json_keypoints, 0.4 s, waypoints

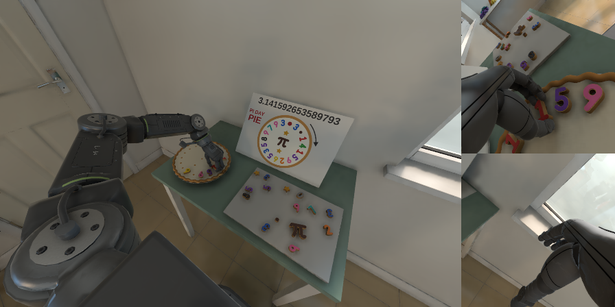R 522 -318 328, 0 0 -100, 100 0 0, 81, tips 13 -10 103, 18 89 104, 3 90 105, -11 90 102, -24 88 86. L 464 369 55, 0 0 -100, 3 100 0, 28, tips 13 -18 104, 20 -59 105, 5 -60 105, -9 -35 50, -18 -34 46. Base. Camera 121 47 583, 59 41 -69, 57 -82 0
{"right": {"points": [521.8, -317.5, 448.0, 471.3, -317.7, 328.1, 571.9, -317.7, 327.9], "thumb": [12.5, -10.4, 103.3], "index": [17.7, 89.0, 104.3], "middle": [3.3, 89.6, 105.3], "ring": [-10.5, 89.9, 102.2], "little": [-23.7, 87.8, 85.8]}, "left": {"points": [463.5, 369.8, 174.8, 464.6, 393.4, 54.7, 463.3, 345.0, 54.9], "thumb": [12.9, -18.4, 104.1], "index": [20.4, -58.6, 104.8], "middle": [4.9, -60.1, 104.8], "ring": [-8.6, -34.6, 50.4], "little": [-18.4, -34.2, 46.0]}, "base": [0.0, 0.0, 0.000]}

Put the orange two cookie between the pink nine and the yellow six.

{"left": {"points": [463.9, 369.2, 194.1, 465.1, 396.8, 74.0, 463.4, 340.5, 74.2], "thumb": [12.9, -14.9, 104.1], "index": [20.4, -63.6, 104.8], "middle": [4.9, -63.6, 104.7], "ring": [-8.6, -34.6, 53.0], "little": [-17.5, -33.1, 48.4]}, "base": [-0.1, 0.1, 0.000]}
